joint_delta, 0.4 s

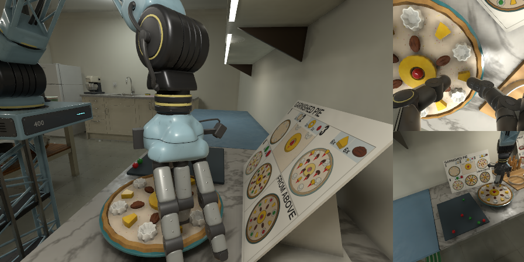R joints 16 39 -15 100 14 42 26, 666 -320 85, 0 -1 -100, 43 -90 1, 26, tips 0 -25 176, 30 116 164, 0 24 178, -30 115 165. Torso joints 522. Camera 714 -603 305, -4 97 -25, 100 5 3

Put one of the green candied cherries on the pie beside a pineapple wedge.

R457436520594473462468502t500499500i500507494m500500500r500509493
